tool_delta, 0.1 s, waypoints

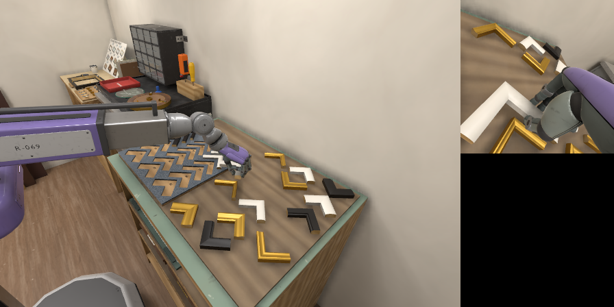R 31 511 628, 3 100 0, 100 -3 -3, 17, tips 17 32 123, 22 65 123, 4 63 125, -8 31 79, -18 32 71. Base. Camera 590, 0 57 82, 100 -1 0

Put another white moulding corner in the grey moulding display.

R555410504501500505486t500518494i499493499m500491497r500500500l501500500 B500501500
